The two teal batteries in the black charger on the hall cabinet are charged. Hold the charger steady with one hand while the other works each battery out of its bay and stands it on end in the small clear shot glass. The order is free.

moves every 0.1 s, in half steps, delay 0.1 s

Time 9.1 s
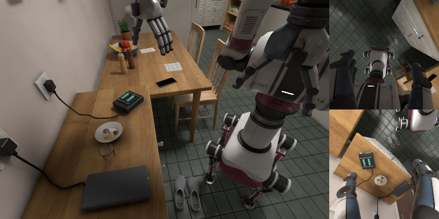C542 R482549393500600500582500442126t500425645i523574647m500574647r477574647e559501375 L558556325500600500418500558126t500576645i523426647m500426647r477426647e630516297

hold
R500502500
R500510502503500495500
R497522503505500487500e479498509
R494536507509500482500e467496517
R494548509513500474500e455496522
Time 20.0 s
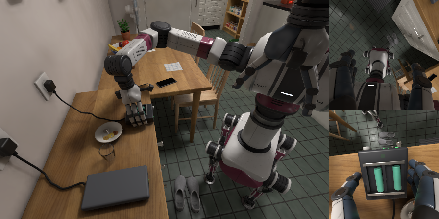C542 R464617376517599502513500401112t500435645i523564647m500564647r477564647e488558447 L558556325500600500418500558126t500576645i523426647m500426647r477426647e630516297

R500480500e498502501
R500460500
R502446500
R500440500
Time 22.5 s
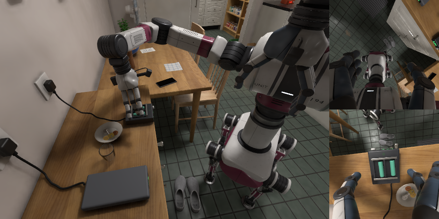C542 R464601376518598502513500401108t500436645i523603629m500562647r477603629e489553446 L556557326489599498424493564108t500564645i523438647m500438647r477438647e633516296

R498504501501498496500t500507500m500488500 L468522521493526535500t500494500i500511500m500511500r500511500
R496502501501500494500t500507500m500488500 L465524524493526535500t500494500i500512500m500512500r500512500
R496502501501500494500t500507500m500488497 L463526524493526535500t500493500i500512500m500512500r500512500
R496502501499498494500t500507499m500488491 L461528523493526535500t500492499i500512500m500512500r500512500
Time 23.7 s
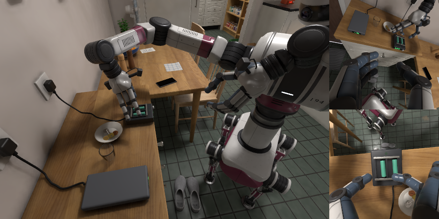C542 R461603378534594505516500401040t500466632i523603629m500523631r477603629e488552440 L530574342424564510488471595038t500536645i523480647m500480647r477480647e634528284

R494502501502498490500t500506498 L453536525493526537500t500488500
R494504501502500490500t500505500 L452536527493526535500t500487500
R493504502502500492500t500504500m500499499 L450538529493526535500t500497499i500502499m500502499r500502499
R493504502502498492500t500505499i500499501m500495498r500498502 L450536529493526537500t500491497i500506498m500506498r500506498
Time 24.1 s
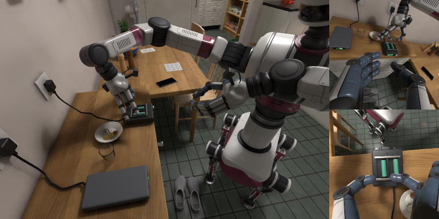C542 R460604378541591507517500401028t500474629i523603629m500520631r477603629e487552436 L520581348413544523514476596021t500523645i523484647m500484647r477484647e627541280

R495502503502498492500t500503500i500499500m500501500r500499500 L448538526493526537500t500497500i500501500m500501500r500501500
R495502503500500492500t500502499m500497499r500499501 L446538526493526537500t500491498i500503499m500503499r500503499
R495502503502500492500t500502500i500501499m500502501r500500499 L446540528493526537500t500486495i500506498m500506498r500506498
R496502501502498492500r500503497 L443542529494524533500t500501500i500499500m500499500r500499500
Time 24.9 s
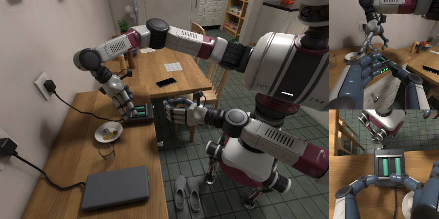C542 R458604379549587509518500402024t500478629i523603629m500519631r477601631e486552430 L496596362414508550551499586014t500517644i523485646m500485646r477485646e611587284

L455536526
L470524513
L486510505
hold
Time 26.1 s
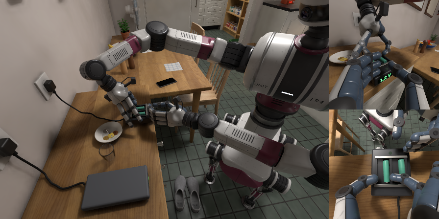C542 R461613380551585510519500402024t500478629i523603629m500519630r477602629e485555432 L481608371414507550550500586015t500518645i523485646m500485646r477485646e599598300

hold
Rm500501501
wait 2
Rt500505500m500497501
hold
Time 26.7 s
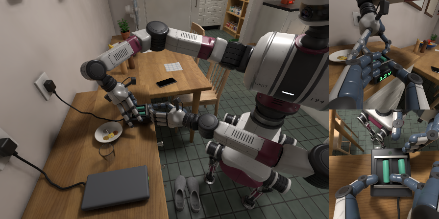C542 R461614380551586509519499402023t500478629i523603629m500519630r477602629e485555432 L482609372414507550550500587015t500518645i523485646m500485646r477484647e599600301

Rm500496501 Lr500501500
R500510502t500503500
Rt500503500m500497501
Rt500503500m500497501
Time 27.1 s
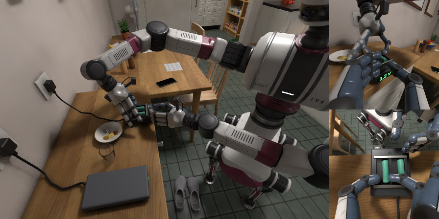C542 R461614380551586508519498402014t500483629i523603629m500515629r477602629e485555432 L482609372414507550550501587015t500518645i523485646m500485646r477484647e599600301

Rt500503500
Rt500504500m500497501
Rt500504500m500498502
Rt500500499i500499501m500500501
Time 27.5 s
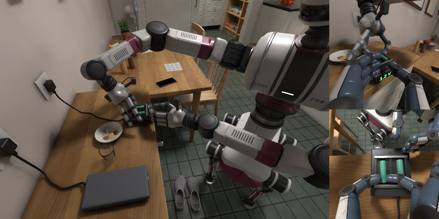C542 R461614380551586508519498402008t500485629i523603629m500512629r477602629e485555432 L482609372414507550550501587015t500518645i523485646m500485646r477484647e599600301

Rt500503497i500495504m500495498r500496504
Rt500506495i500494505m500491495r500494505
R500504502i500494505m500491495r500494505
R500492502t500508496i500494505m500490496r500494505 L497506497
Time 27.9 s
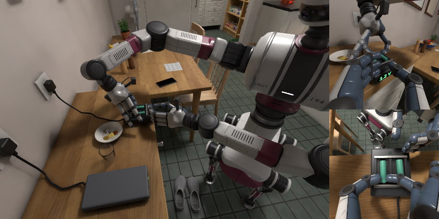C542 R461614380551586509519498402008t500485629i523599632m500511628r477598633e485555432 L482609371414507550550501587015t500518645i523485646m500485646r477484647e599600301

R500480500t500508495i500494505r500494505
R500472498502500500500t500507496i500493505m500492497r500493505e502498500
R498470500t500505497i500493504m500495498r500494504e502496500 L500506500
R498470501t500504498i500495503m500496498r500497502
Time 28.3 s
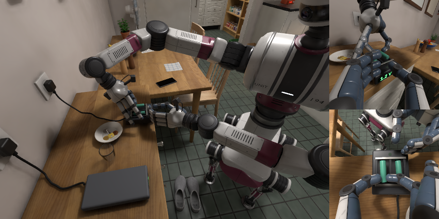C542 R461609380551586509519500402008t500486629i523591638m500511630r477591639e485554433 L481609371414507550550501587015t500518645i523485646m500485646r477486646e600599301

R498476500i500494503r500497502
R500488498i500494503r500497502
R500498500t500503498r500498501 Lr500499500
Ri500495502m500495497
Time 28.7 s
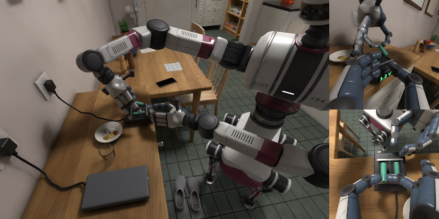C542 R461605380551586510519500402008t500486629i523585642m500512630r477588641e486553432 L481609371414507550550501587015t500518645i523485646m500485646r477485646e600599301

hold
Rr500498501
hold
hold
R498502500r500498501
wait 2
R498478493495494505500r500498501 L513488491
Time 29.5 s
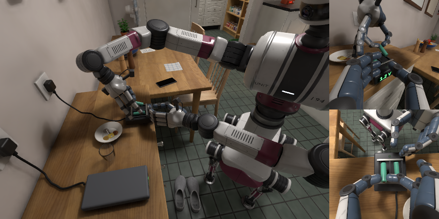C542 R461605380551586510519500402008t500486629i523580644m500512630r477584642e486553432 L481609371414507550550501587015t500518645i523485646m500485646r477485646e600599301

R496456483489488512500 L529470484r500499501
R494444466485482521500 L557466479
R492450451481478528500 L581476479
R487460435476474531500 L596490476
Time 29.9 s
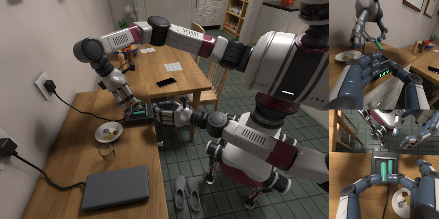C542 R460596375540591507529494404008t500486629i523580644m500512630r477583643e487550432 L490603368413507550550500587015t500518645i523485646m500485646r477484647e603596295

R484466424473470533500 L598494477r500501499e571514439
R482474421473468535500m500494496r500498501 L592496479
R483480420473468536500t500504498i500499501m500493496 L579498482
R483488420473470535500t500505497m500492495r500498501 L559500488
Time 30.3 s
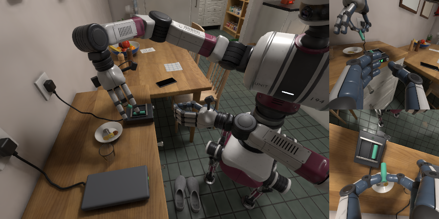C542 R456590359517598495551487415008t500486629i523580644m500511630r477582644e488544428 L510602363413507549549500587015t500518645i523485646m500485646r477485646e617597282

R483494420473470535500i500498501m500491495r500498501 L543500492
R481502419473470535500t500506497m500490494e498504493 L524502496
R480506421471470536500t500507496m500489493e493514496
R482510423471470536500r500498500 L500500500
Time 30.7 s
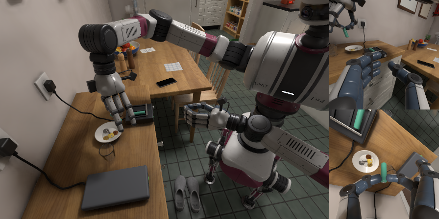C542 R451589341495597478572488431008t500486629i523578645m500511630r477580644e488543426 L517602362413507550550500587015t500518645i523485646m500485646r477485646e625598278

R483518426473470535500t500508496m500488493
R485524437476472531500r500498500
R488528450477476527500
R492532467480480522500
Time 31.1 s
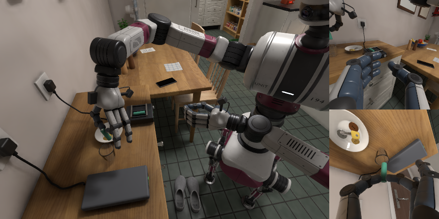C542 R448592326480589458586496450007t500486630i523578645m500511629r477577645e487546425 L517602362414507550550500587015t500518645i523485646m500485646r477485646e625598277

R495532480486486515500
R498522493492492508500
R498510500t500506496m500492495
Rt500504497m500495497
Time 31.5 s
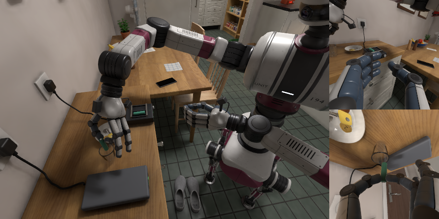C542 R447597322475582449591501458008t500486630i523578645m500511629r477577645e486549427 L517602362414507550550500587015t500518645i523485646m500485646r477485646e625598277

Ri500501500r500501500
Rr500502500
R500504502501500502500t500503498i500503499m500495498r500503499
R501506502504502507500i500504498m500496498r500505498
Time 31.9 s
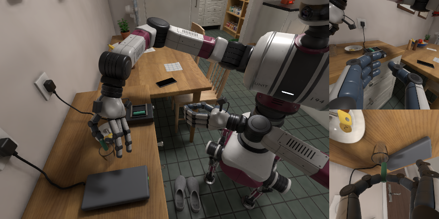C542 R447597322475582449591501458008t500486630i523579644m500511629r477579644e486550428 L517602362414507550550500587015t500518645i523485646m500485646r477485646e625598277

R501514502506502510500i500506497r500506497
R500526500t500502499i500507496r500507496
R500534500i500506496r500506497
R500532500i500505497r500505497
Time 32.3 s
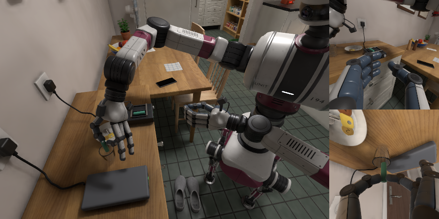C542 R447601322471582451590506457008t500486630i523585641m500511630r477585641e486549427 L517602362414507550550500587015t500518645i523485646m500485646r477485646e625598277

R500528500i500504498
R500528500r500502498
R500522500
hold
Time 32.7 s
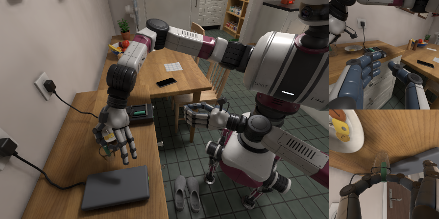C542 R446607322471582451590506457008t500486630i523590639m500511630r477589639e485551427 L517602362414507550550500587015t500518645i523485646m500485646r477485646e625598277

hold
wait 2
Rm500497499
Rt500501500m500499500
Rt500499500m500501500
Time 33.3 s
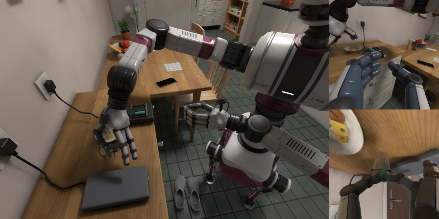C542 R447608322471582451590506457008t500486630i523590639m500511630r477590638e485552427 L517602362414507550550500587015t500518645i523485646m500485646r477485646e625598277

Rt500497500m500502500
Rt500496500m500504500
Rt500493499i500505496m500508500r500506497
Ri500509494r500508495
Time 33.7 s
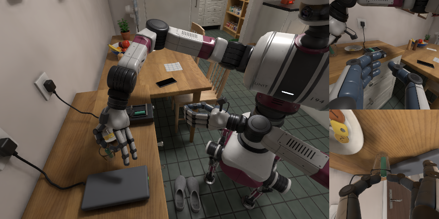C542 R447608322471582451590506457012t500484630i523590639m500513630r477590638e485551427 L517602362414507550550500587015t500518645i523485646m500485646r477485646e625598277

Ri500510493r500509493
Ri500507494m500502501r500505495
Ri500504497r500502498
Ri500503497
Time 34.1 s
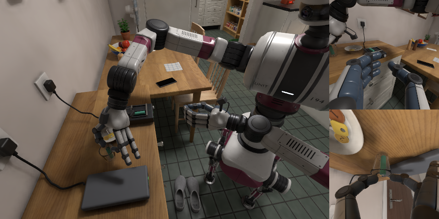C542 R447608322471582451590506457023t500479629i523600631m500519630r477597634e485551427 L517602362414507550550500587015t500518645i523485646m500485646r477485646e625598277

hold
Rr500504497
hold
Rr500505496
Rr500504496
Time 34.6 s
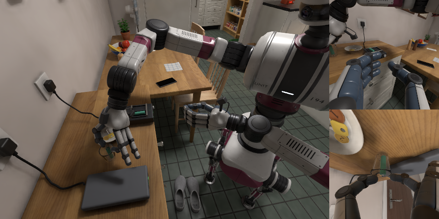C542 R447608322471582451590506457024t500478629i523600632m500520631r477597634e485551427 L517602362414507550550500587015t500518645i523485646m500485646r477485646e625598277

Rr500504496
hold
hold
hold
R502474507503506495500t500501500i500503497m500498499e501494496
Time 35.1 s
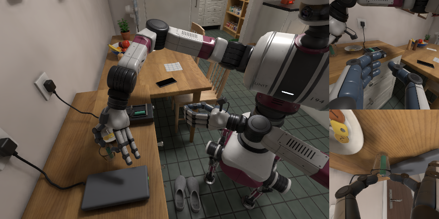C542 R447608322471582451590506457024t500478629i523600632m500520631r477599633e485551427 L517602362414507550550500587015t500518645i523485646m500485646r477485646e625598277

R503450513509512488500t500503499i500501499m500495498r500502498e503484488
R506438526515518479500t500501500i500503497m500499500r500504496
R511442540519524472500t500502499i500502498m500497499r500503498
R514448553523530466500t500502500i500504497m500499501r500505496
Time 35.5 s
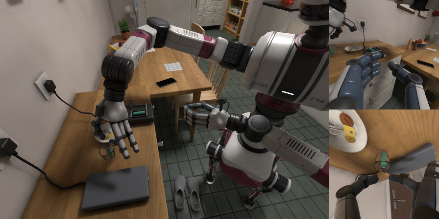C542 R447600326475587458587502451020t500479628i523599632m500517630r477598633e486548426 L517602362414507550550500587015t500518645i523485646m500485646r477485646e625598277

R516456562526534463500t500501500m500498500
R517468566528534462500t500503499i500500499m500496498r500499501
R516478568528532462500t500501500i500502498m500499500r500501499
R516488570528532462500t500502499i500499501m500497499r500499500
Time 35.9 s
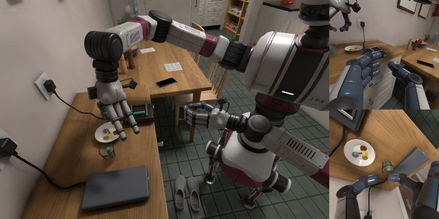C542 R451590338491597478572491432017t500481628i523601631m500515630r477601631e488543423 L517602362414507550550500587015t500518645i523485646m500485646r477485646e625598277

R516494570528534462500t500500501i500502498m500500501r500502498 L496498501
R516502570527534464500t500501501i500501499m500502501r500503497e497508497 L476486498
R516512570527534464500r500504496 L450474496
R514524569528534462500 L423474502
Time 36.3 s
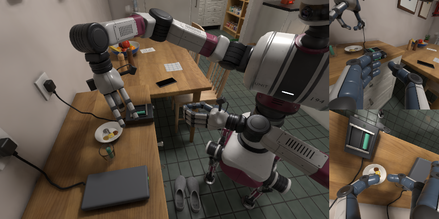C542 R455589353515599496551489415015t500482629i523601630m500514630r477599632e488542423 L515601362414507550550500587015t500518645i523485646m500485646r477485646e623597278

R513534565528532462500r500504496 L409484511
R511544554525528467500r500504496 L409502519
R509550546519526472500r500504496 L418518523
R505550528515518479500 L438526524
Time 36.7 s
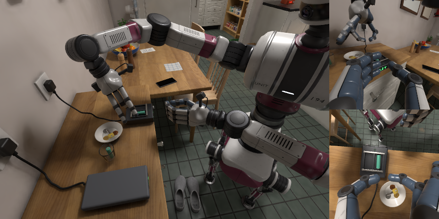C542 R458595366540591507528495404016t500482629i523602629m500516630r477599633e487546423 L498598363414507550550500586015t500518645i523485646m500485646r477485646e611591286

R502546515510512486500 L458524521
R501528504506506493500 L479516511
Rr500504496 L493506504
R502500500
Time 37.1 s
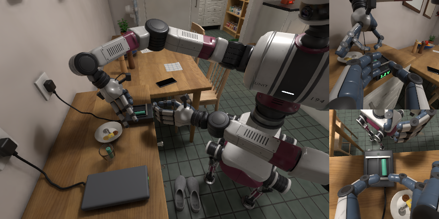C542 R459604370551586509518500402016t500482629i523602629m500516630r477598633e485551422 L488602368414507550550500586015t500518645i523485646m500485646r477485646e604594293

hold
hold
R508518502r500504496 L486508507
R516534502 L474514514
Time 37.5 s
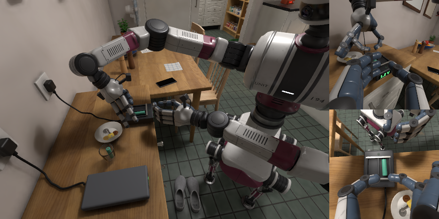C542 R460604371551586510518500402016t500482629i523602629m500516630r477598633e485551422 L488602368414507550550500587015t500518645i523485646m500485646r477485646e604594294

R514540503 L469518519
R508534500r500507494 L473520516
R504530499 L485524511
R500526500r500504496 L495524505
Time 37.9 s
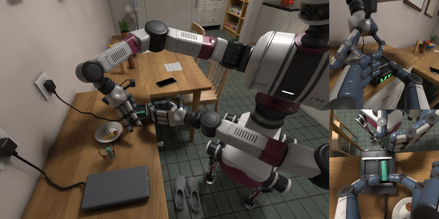C542 R462611371551586510518501402016t500482629i523602629m500516630r477599633e485553425 L482606371414507550550500586015t500518645i523485646m500485646r477485646e600597300

R500516502 L500516500
hold
Rr500504497 L499504498
Rm500500501r500504496
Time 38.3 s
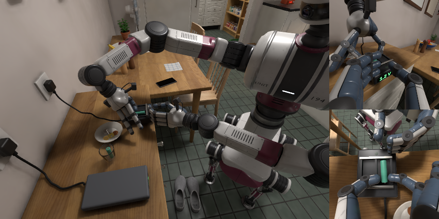C542 R463614371551586510518500402015t500483628i523602629m500516630r477599632e485554425 L482608372414507550550500587015t500518645i523485646m500485646r477484646e600600301

hold
Rr500501499
R498510500t500499502
Lr500501500
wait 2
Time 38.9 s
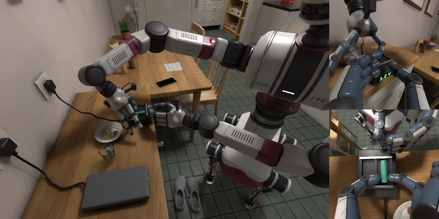C542 R463614371550586510518500402015t500483628i523602629m500516630r477603629e485554425 L482608371414507550550500587015t500518645i523485646m500485646r477484647e600600301

Rt500504501m500496501 Lr500501500
hold
Rm500496501
Rt500503501m500496501
R499510504500500500500t500499500m500501501
Rt500501498i500499501m500497499r500498502
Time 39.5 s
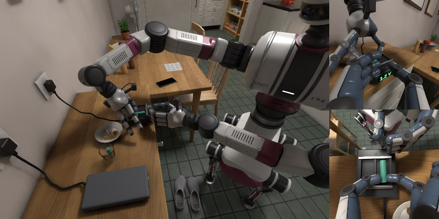C542 R463614371550586509518500402009t500486629i523602629m500512629r477603629e485554425 L482608371414507550550500587015t500518645i523485646m500485646r477485647e600600301

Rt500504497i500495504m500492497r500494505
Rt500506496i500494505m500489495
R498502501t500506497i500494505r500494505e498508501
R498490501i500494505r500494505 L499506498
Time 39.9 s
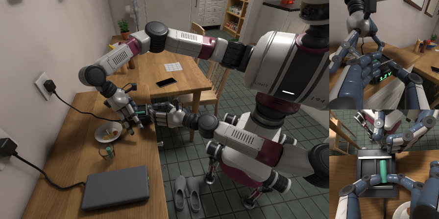C542 R463614371550586509518499402009t500486628i523599632m500512629r477598633e485554425 L481608371414507550550500587015t500518645i523485646m500485646r477485647e600600301

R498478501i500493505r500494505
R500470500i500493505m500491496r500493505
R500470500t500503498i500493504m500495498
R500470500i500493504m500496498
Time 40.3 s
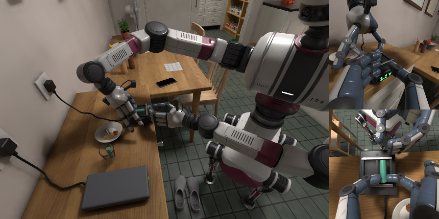C542 R462610371550586509518500402008t500486629i523591638m500511629r477592638e485554426 L481609371414507550550501587015t500518645i523485646m500485646r477485647e599600301

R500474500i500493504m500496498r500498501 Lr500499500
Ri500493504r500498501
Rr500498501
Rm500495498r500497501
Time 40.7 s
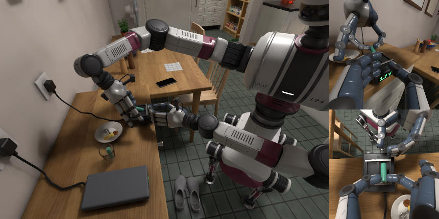C542 R463605371550586509518500402008t500486629i523583643m500511630r477588641e485552426 L481609371414507550550501587015t500518645i523485646m500485646r477485647e599600301

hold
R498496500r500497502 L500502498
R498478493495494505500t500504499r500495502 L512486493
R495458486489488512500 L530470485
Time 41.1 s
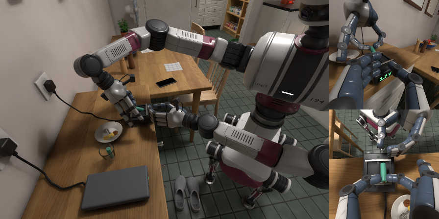C542 R462605371550586509518500402008t500486629i523580644m500511630r477585642e485552426 L481608371414507550550501587015t500518645i523485646m500485646r477485646e599600301

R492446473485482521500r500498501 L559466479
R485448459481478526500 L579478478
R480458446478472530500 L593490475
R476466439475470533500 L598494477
